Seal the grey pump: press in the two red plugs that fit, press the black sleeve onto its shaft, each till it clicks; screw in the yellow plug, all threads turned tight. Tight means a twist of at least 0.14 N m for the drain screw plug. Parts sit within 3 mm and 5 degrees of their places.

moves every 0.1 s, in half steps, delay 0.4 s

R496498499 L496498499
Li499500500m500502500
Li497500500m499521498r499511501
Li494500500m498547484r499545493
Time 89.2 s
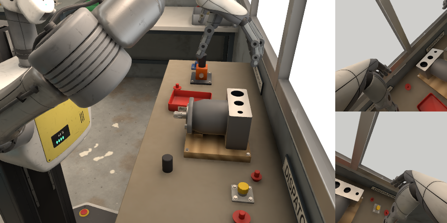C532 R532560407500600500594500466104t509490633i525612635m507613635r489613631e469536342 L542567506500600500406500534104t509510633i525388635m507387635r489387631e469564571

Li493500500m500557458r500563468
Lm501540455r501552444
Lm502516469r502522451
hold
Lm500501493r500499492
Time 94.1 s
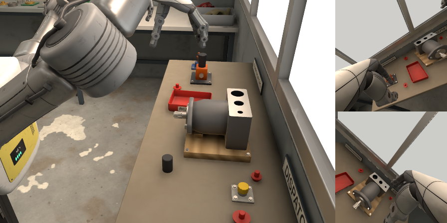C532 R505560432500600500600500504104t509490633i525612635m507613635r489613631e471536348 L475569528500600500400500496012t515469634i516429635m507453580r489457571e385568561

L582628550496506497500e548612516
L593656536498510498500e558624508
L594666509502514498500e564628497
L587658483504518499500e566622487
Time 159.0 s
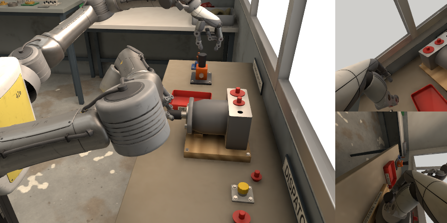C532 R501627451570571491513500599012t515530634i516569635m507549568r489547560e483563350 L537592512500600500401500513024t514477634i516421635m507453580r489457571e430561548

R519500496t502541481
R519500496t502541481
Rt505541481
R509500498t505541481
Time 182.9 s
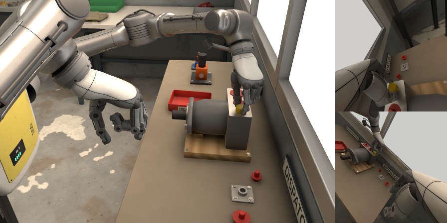C532 R477583363500600500599500513027t514521634i517581635m507547580r489543572e436551276 L551607428501600500478500597012t515470634i516431636m507451567r489454560e475572500

L497498504498400500500t499505500i500494500m500501504r500501503
L496496501498392500500t500503500i500494500m500501506r500501506
L496498497498386500500i500497500m499500507r500501507
L498498498500384498500m499500507r500501506
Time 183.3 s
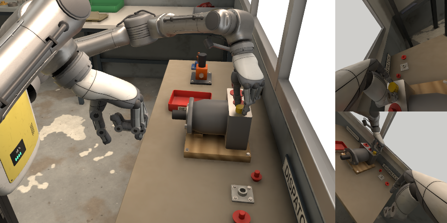C532 R477583363500600500599500513027t514521634i517581635m507547580r489543572e436551276 L551608429500600501466499594015t515471634i516428636m507451567r489454560e474571502

L498500498500382498500i500501500m500500506r500501505
L500498500500382498500m500500502e522472415
L500498502502382498500m500500502r500501502
L498496502502384498500i500502500m500500502
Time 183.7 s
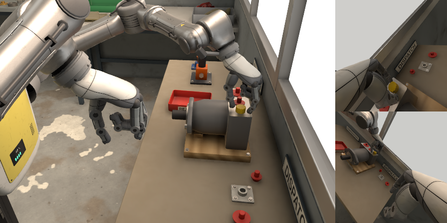C532 R477583363500600500599500513027t514521634i517581635m507547580r489543572e436551276 L551607429499600500411499546021t514475634i516423636m507452573r489455566e469560507

L498496502502390498500t501496500i500505500e523496380
L498498502504398501500i500506500
L496496501504422501500i500506500
L494498501502448500500t500501500i500506500e507504426
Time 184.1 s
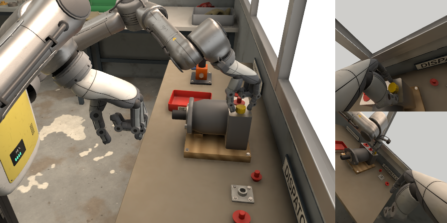C532 R477583363500600500599500513027t514521634i517581635m507547580r489543572e436551276 L551608429499600499406499465021t514475634i516423636m507453578r489456571e472554493

L496498501502486500500i500506500e495486466
L496496501502520500500t500498500i500504499
L495498503500556500500t501490498i502510497m500500498r500500498
L498498502500582500500t501484496i502515494m500500496r500500497
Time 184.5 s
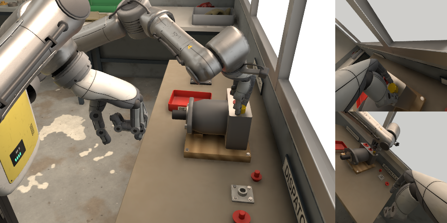C532 R477583363500600500599500513027t514521634i517581635m507547580r489543572e436551276 L551607429500600499451500413015t515472634i517429636m507453580r489457571e476554472

L498498502498600500500t501484496i503517494r500500497
L498498502498612500500t501483496i502517495m500500497r500500497
L496498501498616500500t501484496i503517495m500500497r500500497
L496498501498616500500t501484496m500500497r500500497e481528592
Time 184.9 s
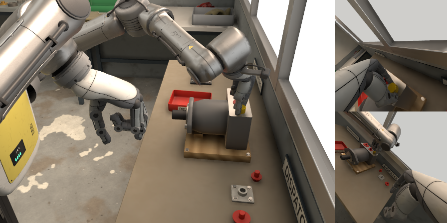C532 R477583363500600500599500513027t514521634i517581635m507547580r489543572e436551276 L551607429500600500443500418013t515471634i516431636m507453580r489457571e474551474

L498498502498616500500t501485496i503518494m500500497r500499497
L498498502498618500500t501485496m500500497r500499497
L497498504498612502500t501485496m500500497r500499497
L497498504498608502500t501485496m500500497
